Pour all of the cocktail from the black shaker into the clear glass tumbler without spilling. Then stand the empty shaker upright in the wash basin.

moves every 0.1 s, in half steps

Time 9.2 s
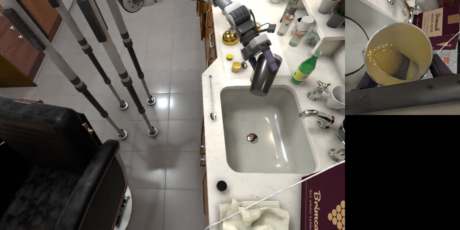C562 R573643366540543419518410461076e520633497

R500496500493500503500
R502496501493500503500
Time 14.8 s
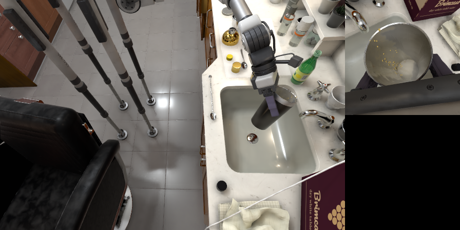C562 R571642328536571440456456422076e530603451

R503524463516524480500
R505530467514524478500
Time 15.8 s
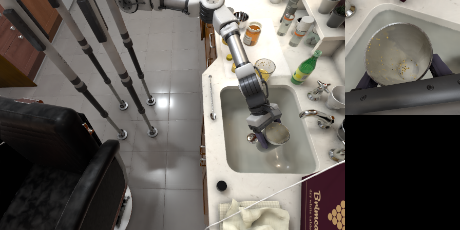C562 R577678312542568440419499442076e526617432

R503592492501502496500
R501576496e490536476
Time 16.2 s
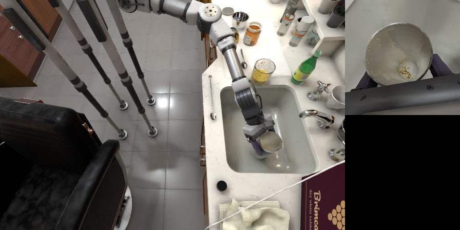C562 R577692311542568440418500442076e524626428

R500530500
R500520500
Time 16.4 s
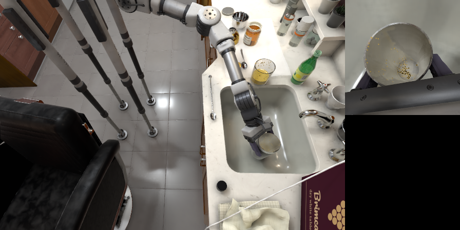C562 R577697311542568440418500442076e523628427

R500512500
R499506502
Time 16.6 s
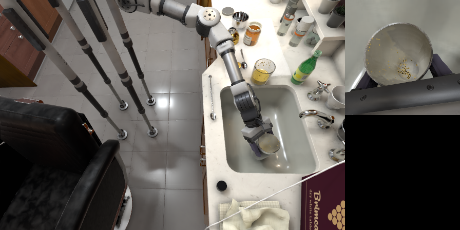C562 R577697311542568440418500442076e523629426

R499504502
hold
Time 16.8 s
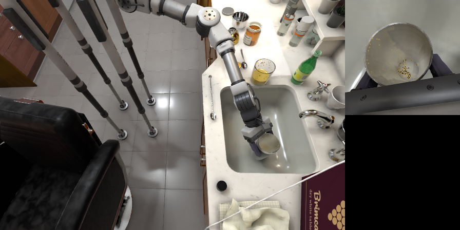C562 R577697311542568440418499442076e523629427

hold
R500504500503500499534
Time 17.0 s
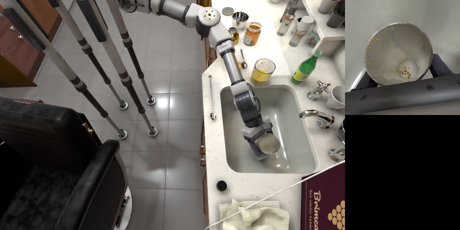C562 R577697311542568440418499442076e523629427

hold
hold
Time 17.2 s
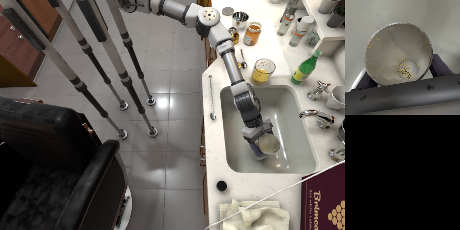C562 R577697311542568440418500442076e523629426

R501506503500500500500
hold
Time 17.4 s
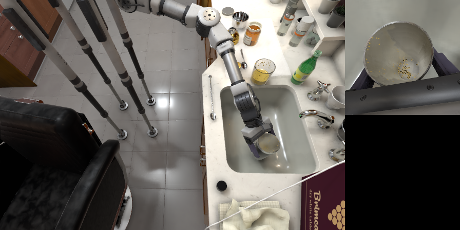C562 R577698311542568440418500442098e523630426

hold
R498498499
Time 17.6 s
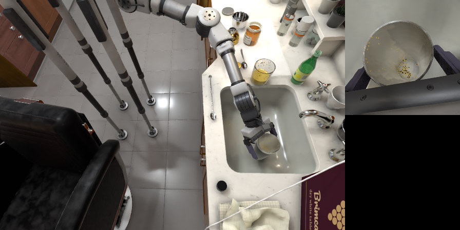C562 R577698311542568440418500442110e523630426

hold
R499494502
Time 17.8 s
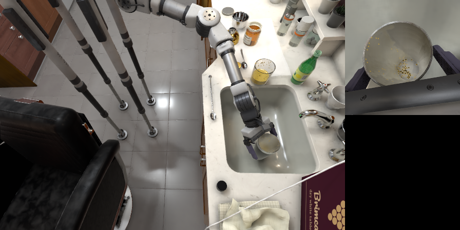C562 R577698311542568440418500442110e523630426

R497482505
R493460510
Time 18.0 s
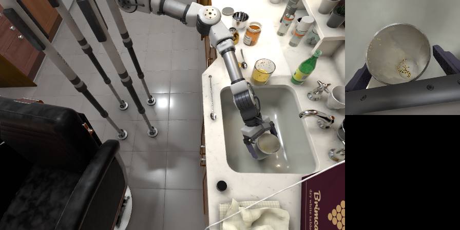C562 R576695312542568440418500442110e523629427

R489438517
R486422522
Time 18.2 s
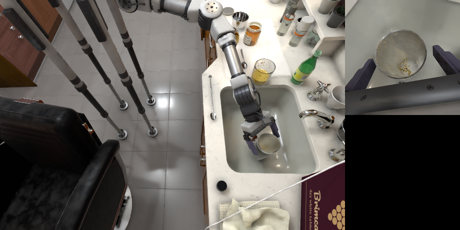C562 R575690313542568440418500442110e525625431

R483416525
R481414525e515440539
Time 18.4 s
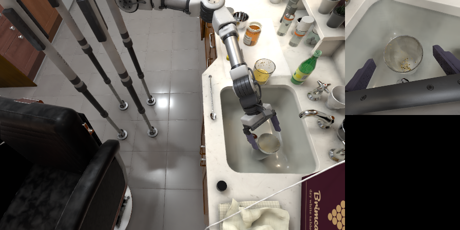C562 R573678316542568440418500442110e527620436

R481414525
R483416525
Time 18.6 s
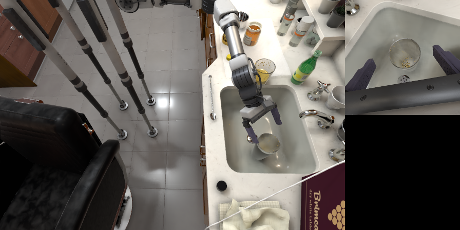C562 R571669319542568440418500442110e528613440

R484418523
R485432519
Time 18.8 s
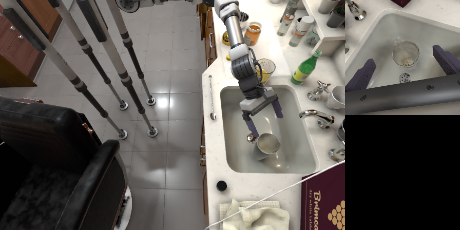C562 R569660322542568440418500442110e529608444

R489454512
R494476506
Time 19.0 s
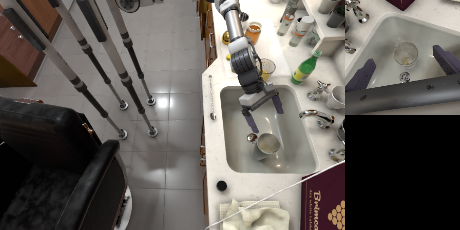C562 R568656323542568440418500442110e529605446

R499490504
hold
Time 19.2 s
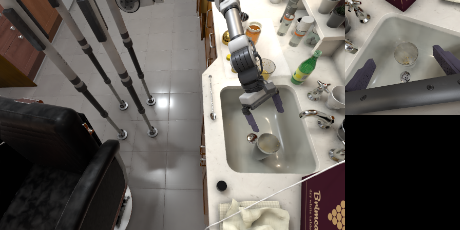C562 R568655323542568440418500442110e529604446

hold
hold
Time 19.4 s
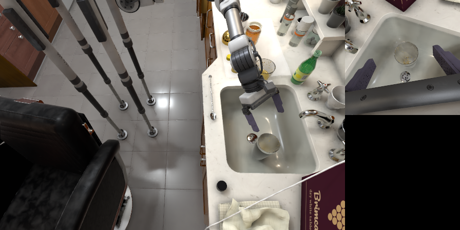C562 R568655323542568440418500442110e529604446

hold
hold
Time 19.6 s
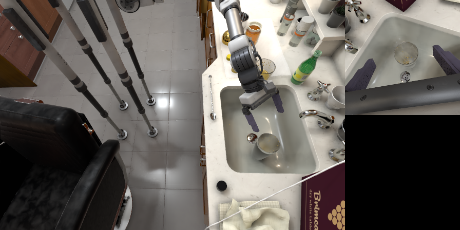C562 R568655323542568440418500442110e529604446

hold
hold
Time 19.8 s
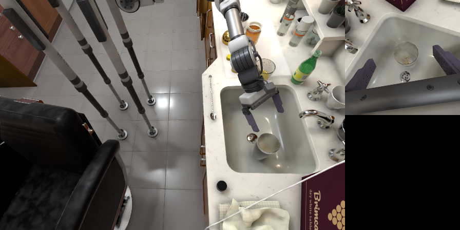C562 R568655323542568440418500442110e529604446

hold
hold
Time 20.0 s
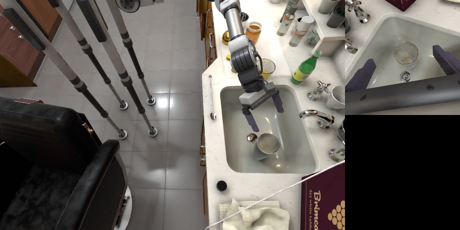C562 R568655323542568440418500442110e529604446

hold
hold
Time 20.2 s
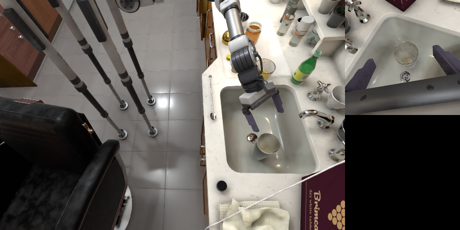C562 R568655323542568440418500442110e529604446

hold
hold
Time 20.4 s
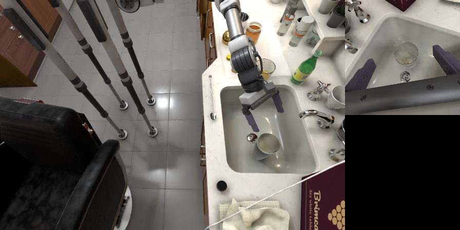C562 R568655323542568440418500442110e529604446

hold
hold
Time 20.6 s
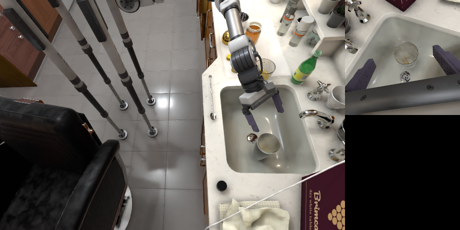C562 R568655323542568440418500442110e529604446

done
